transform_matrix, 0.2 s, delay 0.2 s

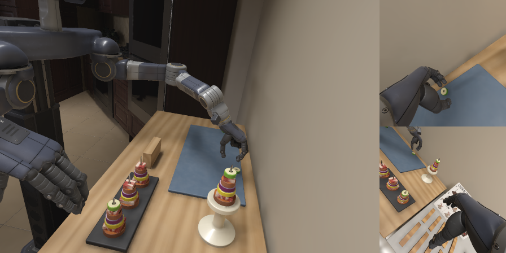R 443 -433 273, 0 1 -100, 88 48 0, 96, tips 15 -12 123, 21 106 124, 4 106 125, -13 107 122, -28 104 102. L 687 130 106, 0 0 -100, -98 -17 0, 39, tips 15 -20 124, 24 -74 125, 6 -74 126, -10 -40 66, -22 -39 59. Base. Camera 717 -625 542, -24 88 -42, 94 32 12
right matrix: -0.479 0.878 -0.005 0.443 0.878 0.479 0.006 -0.433 0.008 -0.001 -1.000 0.273; gripper: 0.096; thumb: 0.015 -0.012 0.123; index: 0.021 0.106 0.124; middle: 0.004 0.106 0.125; ring: -0.013 0.107 0.122; little: -0.028 0.104 0.102
left matrix: 0.175 -0.985 -0.003 0.687 -0.985 -0.175 -0.003 0.130 0.003 0.004 -1.000 0.106; gripper: 0.039; thumb: 0.015 -0.020 0.124; index: 0.024 -0.074 0.125; middle: 0.006 -0.074 0.126; ring: -0.010 -0.040 0.066; little: -0.022 -0.039 0.059
base: 0.000 0.000 0.000

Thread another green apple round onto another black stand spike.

right matrix: -0.479 0.878 -0.005 0.443 0.878 0.479 0.005 -0.433 0.007 -0.002 -1.000 0.273
left matrix: 0.175 -0.985 0.001 0.716 -0.985 -0.175 -0.002 0.176 0.003 -0.001 -1.000 0.065; thumb: 0.016 -0.020 0.124
